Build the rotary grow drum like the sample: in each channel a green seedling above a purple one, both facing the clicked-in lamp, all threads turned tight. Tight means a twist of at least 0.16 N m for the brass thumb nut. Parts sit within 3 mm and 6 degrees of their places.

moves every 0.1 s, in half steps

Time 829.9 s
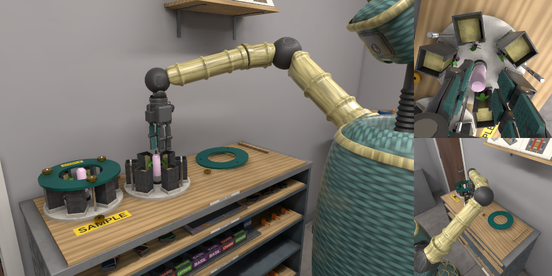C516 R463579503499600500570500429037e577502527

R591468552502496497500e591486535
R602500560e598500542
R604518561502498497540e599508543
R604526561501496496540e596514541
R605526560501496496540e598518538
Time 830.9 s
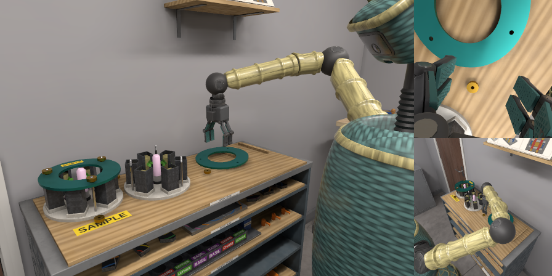C516 R518588536504600503574499433082e632509546

R597532557502498497500e595544518
R588536552502496497500e586546517
R576540544502498497500e572544512
R549538527e543532508
R524534512
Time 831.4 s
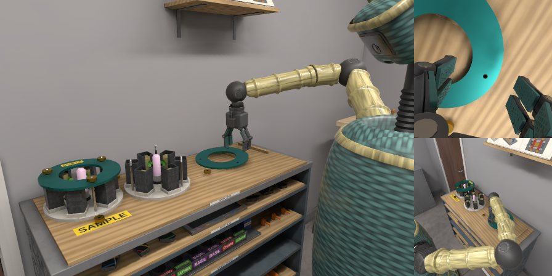C516 R538598548505600504575499434082e653521551

R505520503
hold
hold
hold
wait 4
R500518500
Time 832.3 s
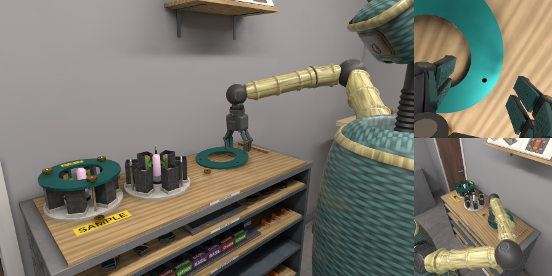C516 R538599548505600504575499434082e653522551

R500540500501498498500
R502554501
R503556502500500500500e495522511
R504546501e500522510
R503530500e498514506
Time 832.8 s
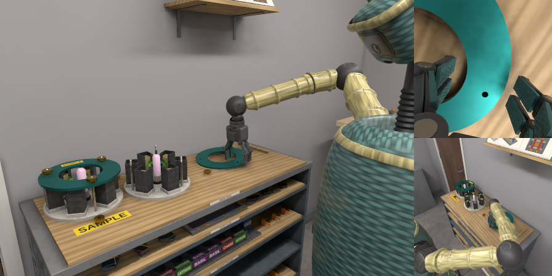C516 R539613548506600505576498434082e652526553

R500514500
hold
hold
R500498497500500500468
hold
